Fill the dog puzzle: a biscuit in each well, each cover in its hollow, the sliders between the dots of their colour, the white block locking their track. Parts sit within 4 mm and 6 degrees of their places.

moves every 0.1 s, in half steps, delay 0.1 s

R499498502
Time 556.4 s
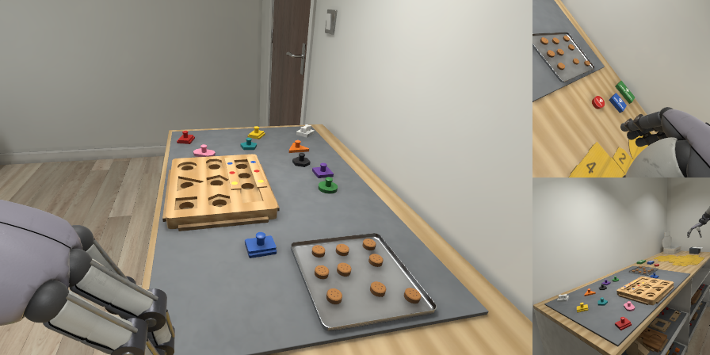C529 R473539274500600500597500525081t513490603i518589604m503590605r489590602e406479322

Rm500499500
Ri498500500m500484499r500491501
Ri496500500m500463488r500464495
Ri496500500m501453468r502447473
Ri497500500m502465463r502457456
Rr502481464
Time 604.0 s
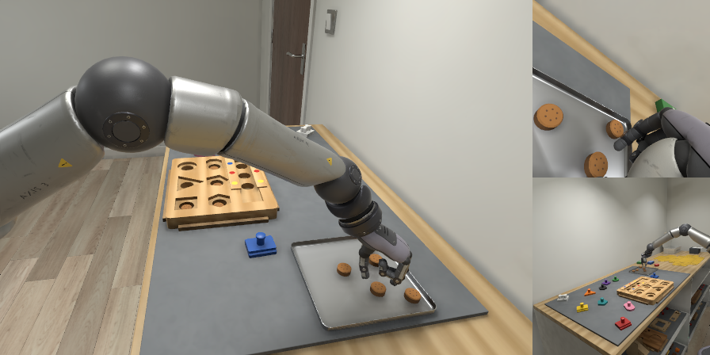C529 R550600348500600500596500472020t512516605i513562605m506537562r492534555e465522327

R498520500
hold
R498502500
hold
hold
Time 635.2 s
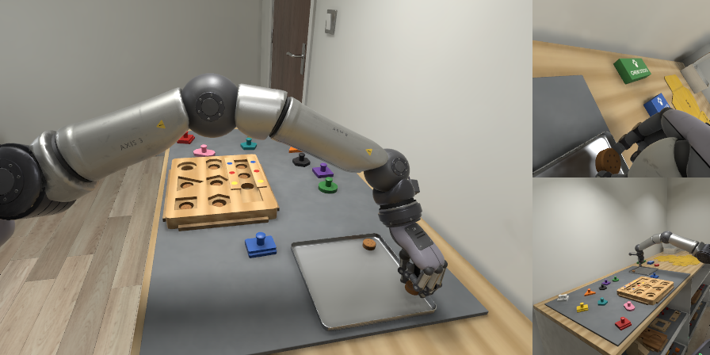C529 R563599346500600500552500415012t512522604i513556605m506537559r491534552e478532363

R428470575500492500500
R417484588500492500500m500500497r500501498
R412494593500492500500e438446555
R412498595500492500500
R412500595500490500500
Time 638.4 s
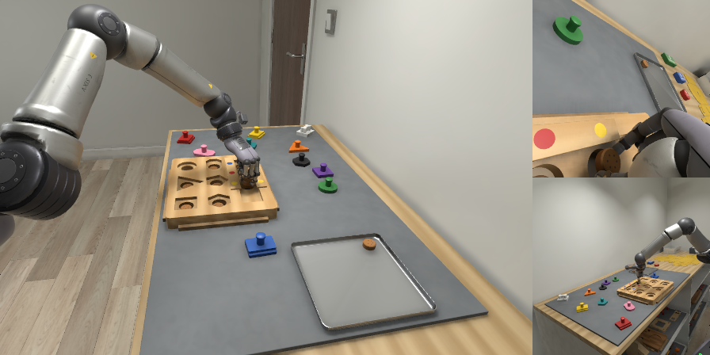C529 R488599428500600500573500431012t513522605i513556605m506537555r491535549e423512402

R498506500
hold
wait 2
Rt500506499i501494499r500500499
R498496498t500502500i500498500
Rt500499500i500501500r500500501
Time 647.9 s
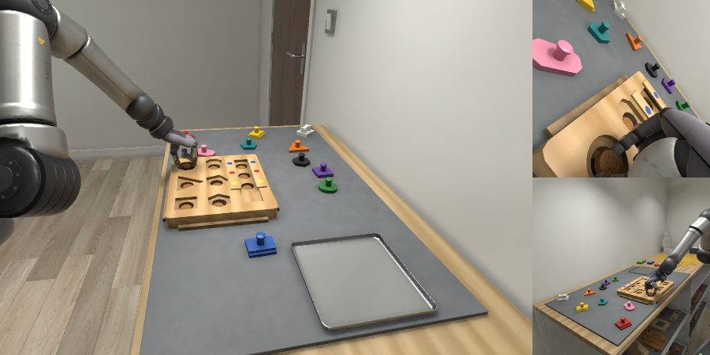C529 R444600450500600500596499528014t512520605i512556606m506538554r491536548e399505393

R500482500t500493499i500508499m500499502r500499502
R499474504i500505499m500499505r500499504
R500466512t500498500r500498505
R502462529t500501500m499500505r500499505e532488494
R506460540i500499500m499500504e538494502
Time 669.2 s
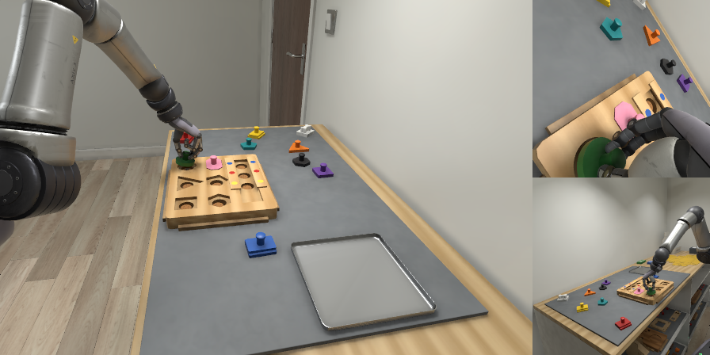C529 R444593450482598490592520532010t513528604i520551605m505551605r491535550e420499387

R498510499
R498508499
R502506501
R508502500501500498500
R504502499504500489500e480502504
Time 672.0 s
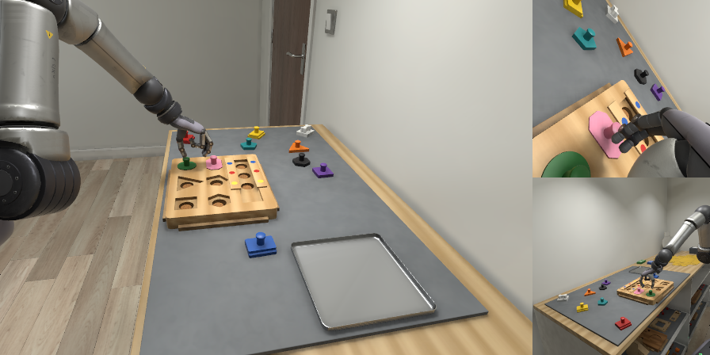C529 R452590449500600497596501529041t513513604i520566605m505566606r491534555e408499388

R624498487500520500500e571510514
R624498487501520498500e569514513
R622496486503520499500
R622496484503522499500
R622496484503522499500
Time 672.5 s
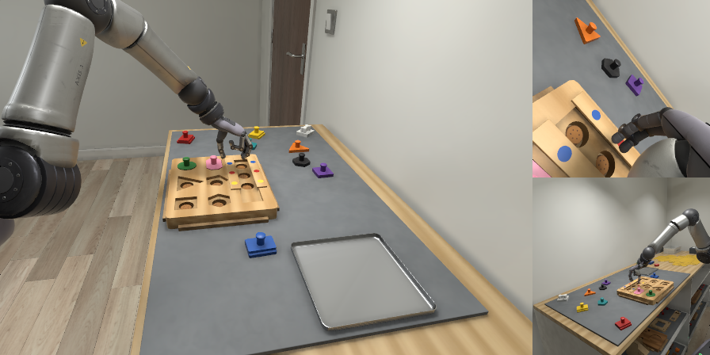C529 R480590446499600498599501514041t513513604i520566605m505566606r491534555e424501390

R622498484503522499500
R622498486503520499500e578536506
R622498486501520498500e578542504
R624496487501520498500e579548502
R622496486503522497500e575554503
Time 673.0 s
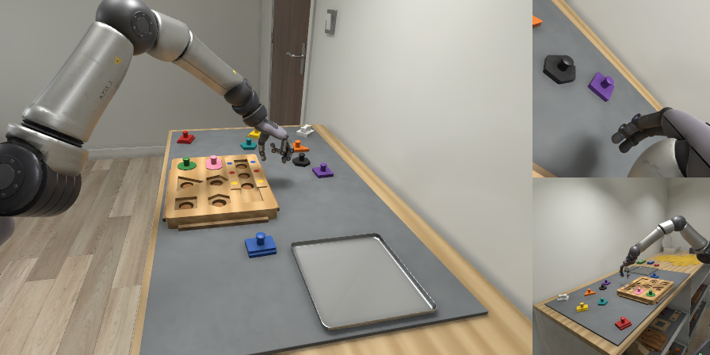C529 R508590444499600499600501498041t513513604i520566605m505566606r491534555e441508391

R609496486503520497500
R594498488503516499500
R570496491501510498500
R548496494
R524496497501502498500
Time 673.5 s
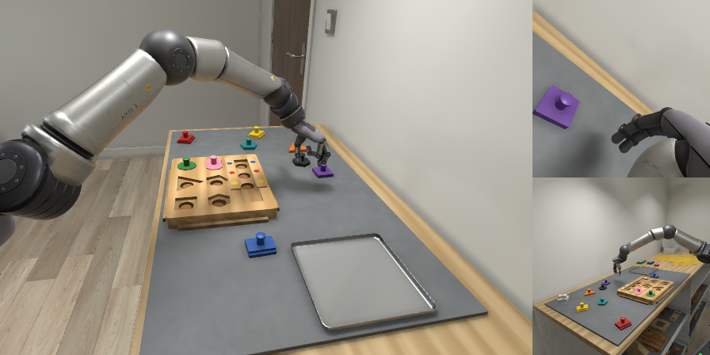C529 R530589441500600500599500486041t513513604i520566605m505566606r491534555e455520392

hold
hold
hold
B502501499
B507504497
B514507494
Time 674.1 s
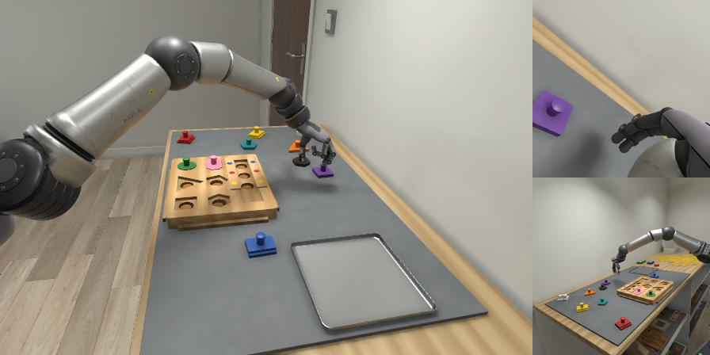C529 R532589441500600500599500485041t513513604i520566605m505566606r491534555e457522392

B522511491
B529515488
B536519485
B543521482
B549524479
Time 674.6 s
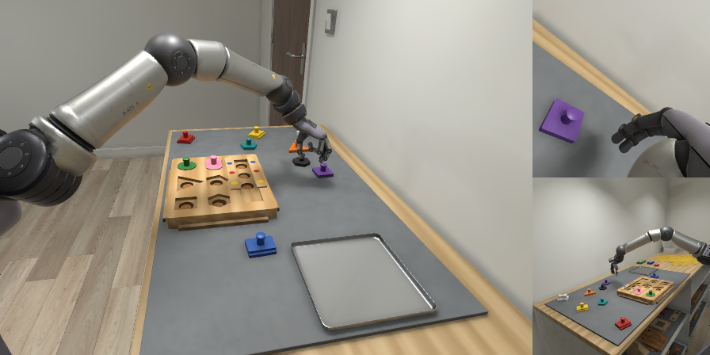C529 R530589448500600500598500481041t513513604i520566605m505566606r491534555e453522402

B553526477
B557529476
B560530475
B563531474
B565531473
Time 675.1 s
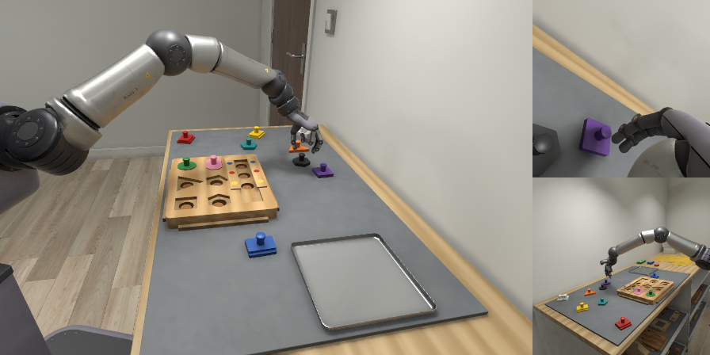C529 R527589464500600500596500473041t513513604i520566605m505566606r491534555e447522425

B565532472
B564532472
B563531473
B561530475
B558528476
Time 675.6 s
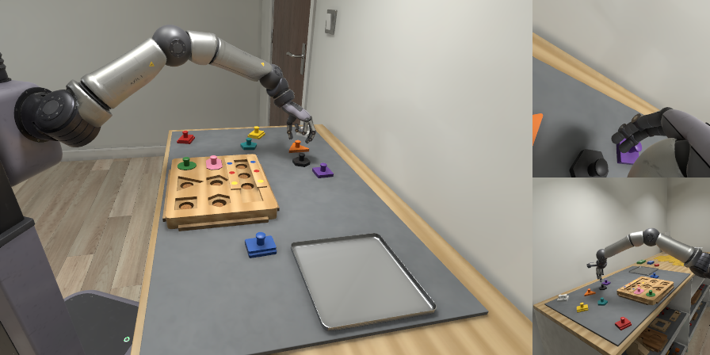C529 R525589483500600500593500464041t513513604i520566605m505566606r491534555e441522452

B554526477
B549524479
B543522482
B537519484
B530515487
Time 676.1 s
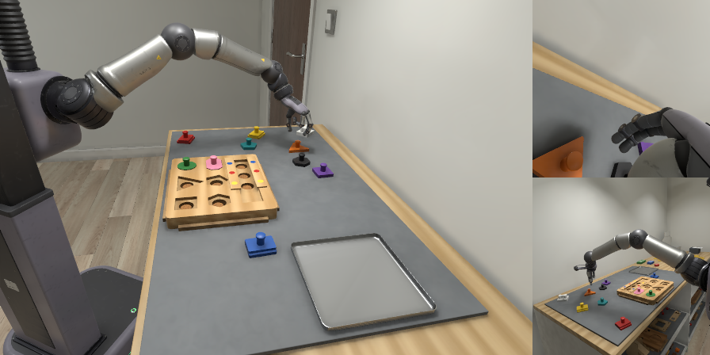C529 R525589499500600500590500456041t513513604i520566605m505566606r491534555e439522475

B523512490
B515508494
B508504497
hold
hold
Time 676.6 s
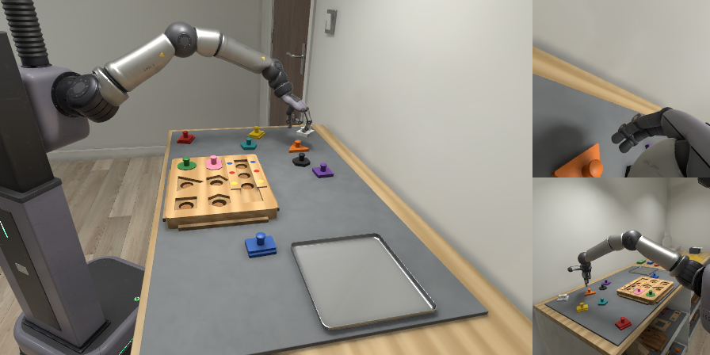C529 R525589506500600500588500453041t513513604i520566605m505566606r491534555e439522484

hold
hold
R498500500t500501500i500499500m500499500
R500510492t500510500i500491500m500490500
R503524484t500512500i500488500m500487500
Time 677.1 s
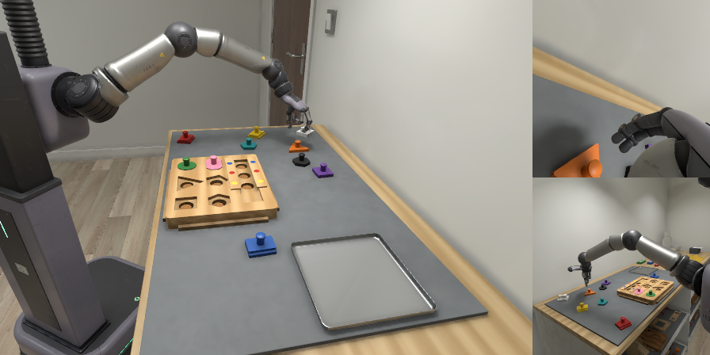C529 R525589505500600500588500453041t513513604i520566605m505566606r491534555e439522484

R505544482t500512500i500488500m500487500
R503558484t500506500i500495500m500494499
R502556490i500495500m500496499
R500542496t500503500
R498526498t500503499i500498499m500497499
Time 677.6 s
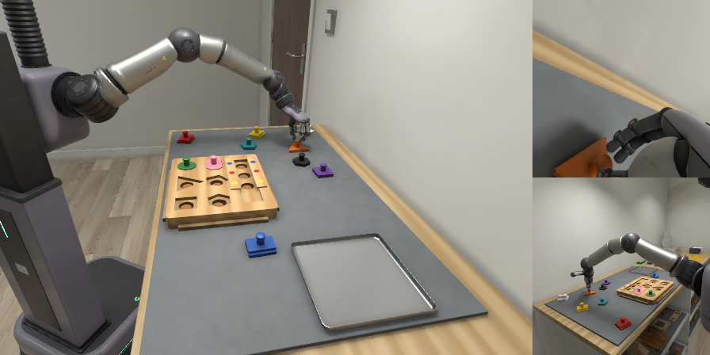C529 R527599502500600500588500453014t513525605i520553606m505552605r491534555e441526485

R498518498t501506498i500498499r500500498
Rt501507498i500497499m500496499
Rt500505499r500500498
Rr500500498
R498498500t500504499r500500498
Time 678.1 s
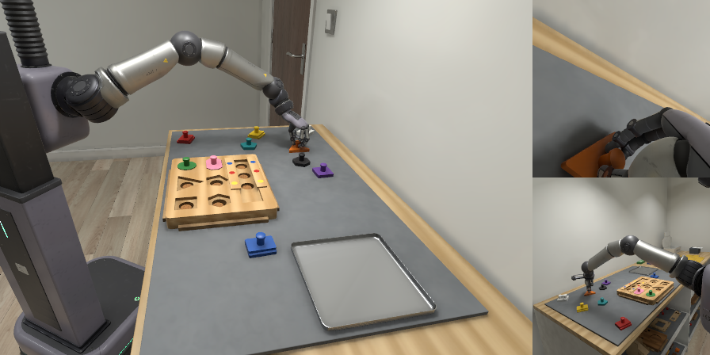C529 R527603502500600500588500453010t513527604i520550605m505550605r491534553e441528485

R498492500r500500498
R498484500r500501498
R498468500
R498452500
R498438500
R498432500
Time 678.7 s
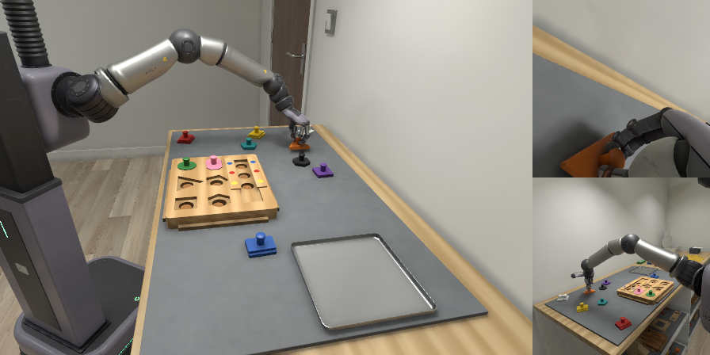C529 R527599502500600500588500453010t513527604i520551605m505550605r491535550e441526485

R498438500
R498450500
R498470500
hold
hold
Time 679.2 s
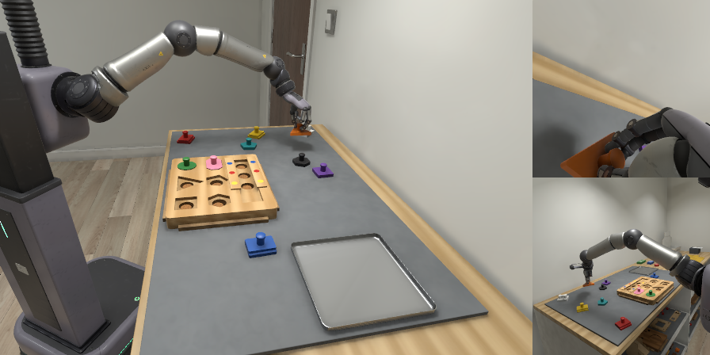C529 R527587502500600500588500453010t513527604i520551605m505550605r491535550e439521483

hold
R488496490498508500500
R475494479498516500500
R457494461498528500500e478468499
R442494448496536498500e468460499
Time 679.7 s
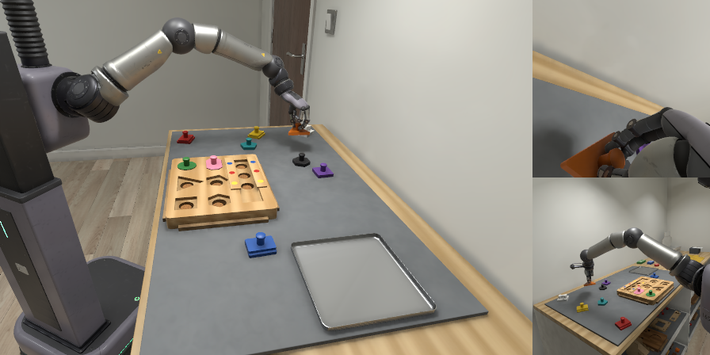C529 R524586500500600499585500448010t513527604i520551605m505550605r491535550e438520483

R430496434496542500500e460454501
R422498424496544500500e454452503
R415498421496544500500e454454503
R413498419494544500500e454460501
R413498421494544502500
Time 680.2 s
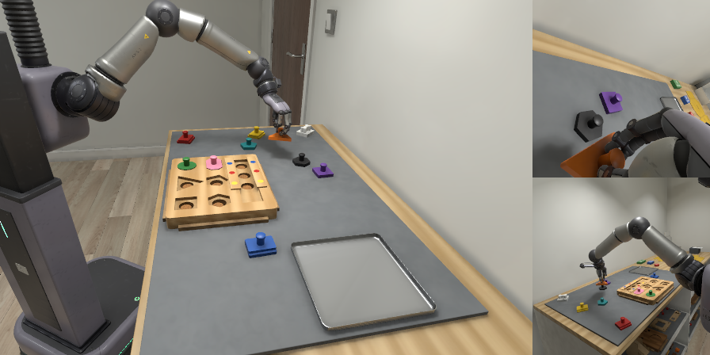C529 R508586485500600497565497424010t513527604i520551605m505550605r491535550e429510483

R415498421494544502500
R415498421496544502500
R415498421496544502500
R415498421496544502500e472476491
R415498421494544504500e476480489
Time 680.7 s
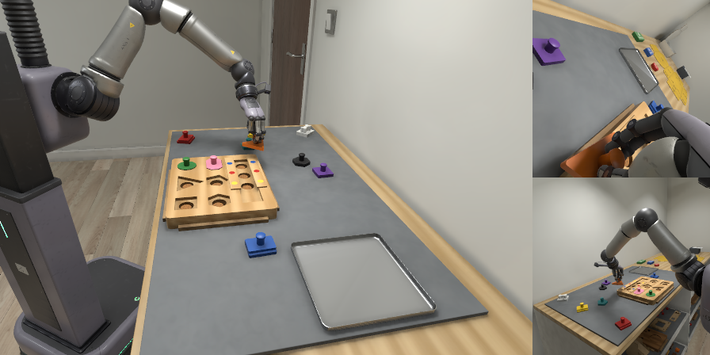C529 R490586467498600494536495407010t513527604i520551605m505550605r491535550e419502483

R415498419494544504500e478482487
R415498419496544504500
R415498421496544504500
R415500421496544504500e482494507
R417498421496544504500e486496508
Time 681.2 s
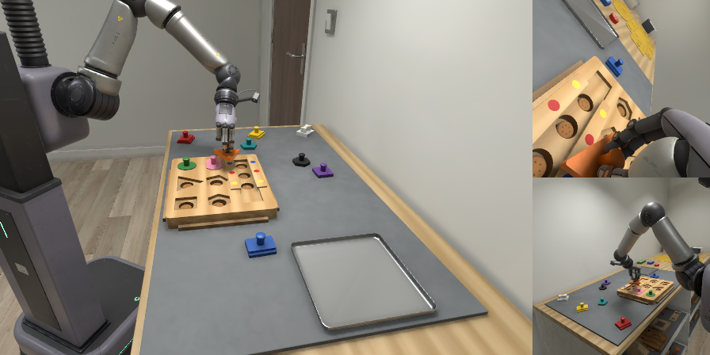C529 R471586449493599493503493400010t513527604i520551605m505550605r491535550e413498481

R417498421496544504500e492498504
R417498421496544504500e496502508
R420502425498544504500e506504504
R434512438498542504500e520510499
R451524456498538504500e536514491
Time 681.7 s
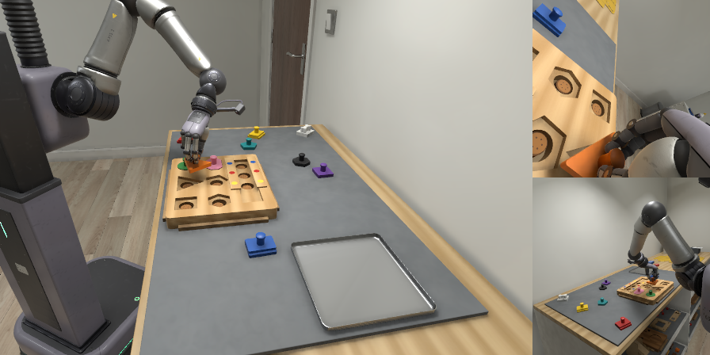C529 R453586431488599494470491405010t513527604i520551605m505550605r491535550e411498482

R471532473498528504500e540516491
R486530488498518502500e532514495
R494518496
hold
hold
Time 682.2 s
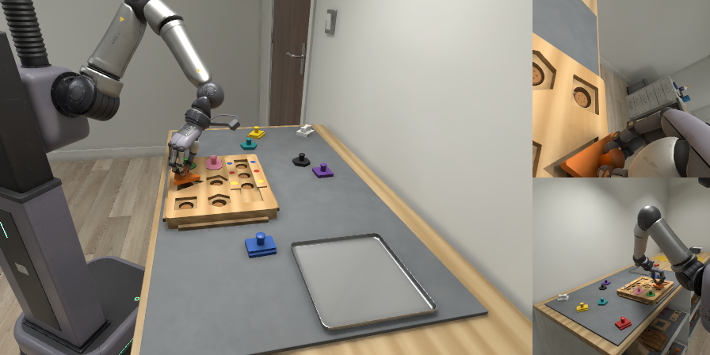C529 R448592426485599496454489412010t513527604i520551605m505550605r491535550e418500481

hold
hold
R500500502i499497499m500496498
R502500502
hold
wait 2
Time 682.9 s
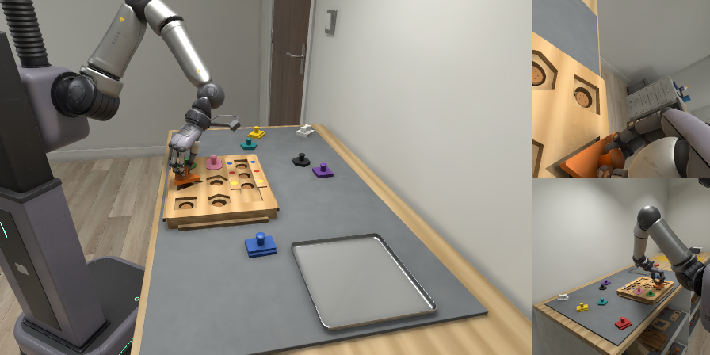C529 R448592426485599496454489412010t513527604i520550605m505549604r491535550e418501481

R500500504500498498500
R502504506502498496500
R500508504
R498510502
R498510500
R500508502
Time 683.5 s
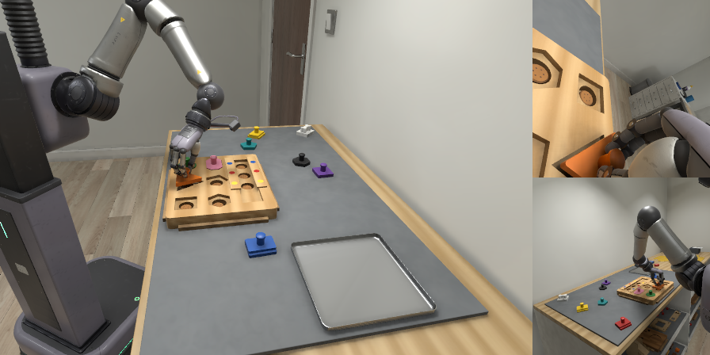C529 R449593427487599496455490411010t513527604i520550605m505549604r491535550e418501481

R504506502
R508502504500498498500
R504502502502500492500
R498502502504500486500
R494504500503500482500
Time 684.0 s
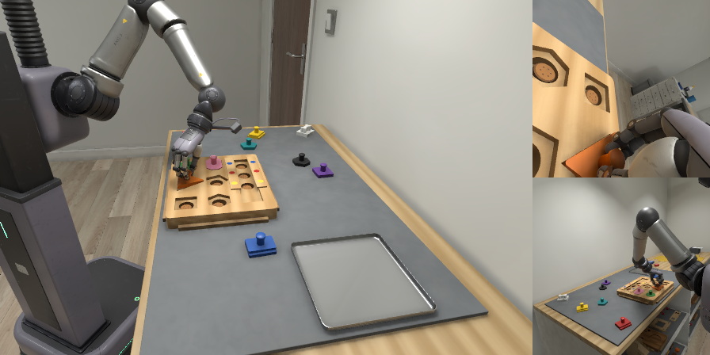C529 R450595427488599496455491411010t513527604i520550605m505549604r491535550e419502481

R494506500503500482500
R492510500502500486500
R492510500502500490500
R494508500
hold
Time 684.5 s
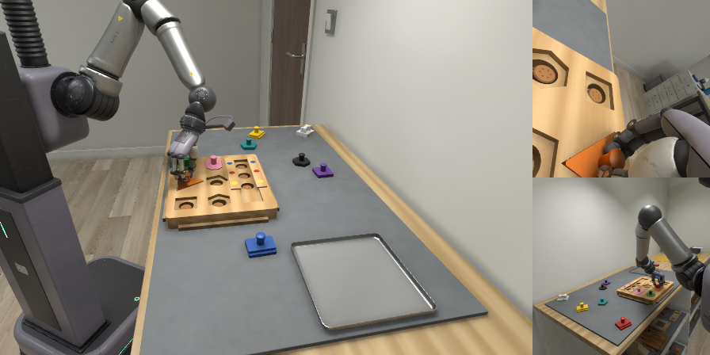C529 R449597427500600499455499411010t513527604i520550605m505549604r491535550e417500481

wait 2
Rt500502500i500499500m500499500
Rt500501500i500500501m500500501
R498498502t500499500i500502500m500502500
R498496500t500497500i500503500m500503500
R498488500t500496499i500504499m500504499
R498482500t500492500i500508500m500509500r500500501
R500470504500498500500t500489500i500512500m500513500r500499503
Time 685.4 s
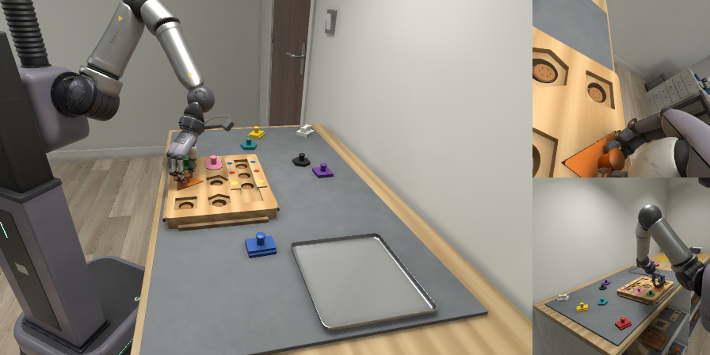C529 R449597427500600499454499411016t513524604i520553605m505552604r491535550e416500481

R508464508500496500500m500511501r500499504e476486495
R531466521500486500500t500494500i500507500m500507501r500499504e482490497
R553474534500476500500i500503500e492496500
R574486548500466500500e504504508
R584494555500460500500e514510508
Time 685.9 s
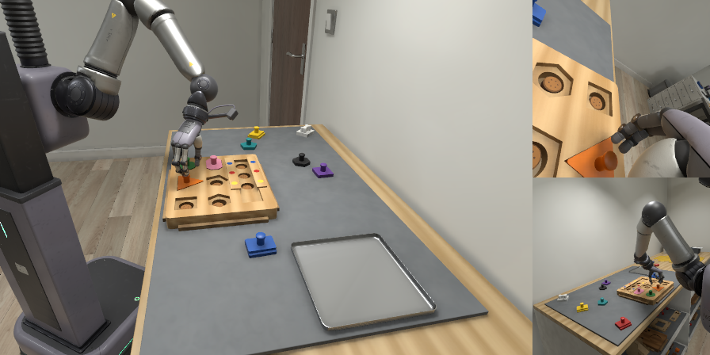C529 R453590430500600499461499408040t513513604i520566605m505566605r491533555e412498481

R588498557500458500500
R590498557500458500500
R590498557500458500500
R590498559500458498500
R590498559502456498500
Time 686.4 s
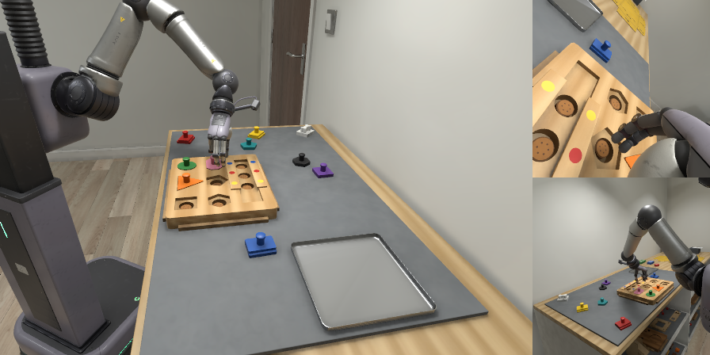C529 R473590442500600499491499400041t513513604i520566605m505566605r491533555e416501483

R590498557502456498500e532518493
R590498557502456500500e536518489
R590498557500458500500e538522489
R590498557500458500500
R590498557500458498500
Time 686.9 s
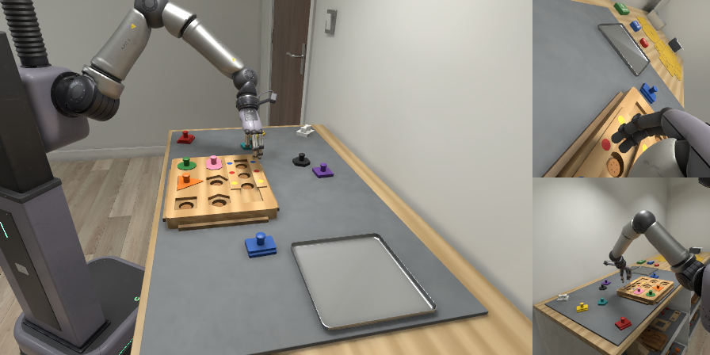C529 R494590455500600500525500403041t513513604i520566605m505566605r491533555e423505482

R590498557502458498500
R590498557502458498500
R588500557502458500500
R586502555500458500500
R576506548500458498500
